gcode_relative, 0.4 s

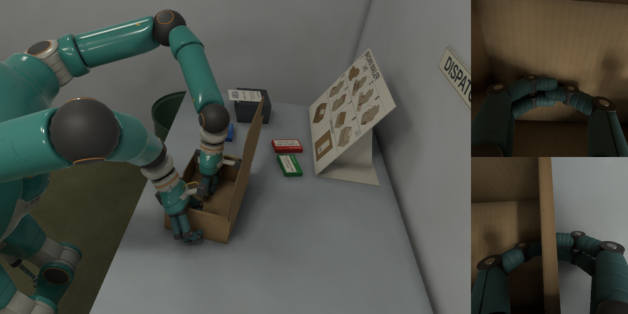R 538 -66 810, 52 -11 -84, -18 -98 1, 5, tips 0 -11 129, 12 11 130, -12 11 130. L 543 90 798, 1 -2 -100, -17 -99 1, 0, tips 0 4 125, 12 1 126, -12 1 126. Base. Camera 579 -760 1537, 2 81 -58, 99 6 12

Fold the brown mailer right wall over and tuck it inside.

T1 G91 G1 X0.0 Y0.0 Z0.0 A0.0 B0.0 C0.0 S14.8
T1 M100 (thumb) 0.0 -7.0 1.1
T1 M100 (index) 0.0 7.3 1.4
T1 M100 (middle) 0.0 7.2 1.4
T2 G91 G1 X0.0 Y0.0 Z0.0 A0.0 B0.0 C0.0 S0.2
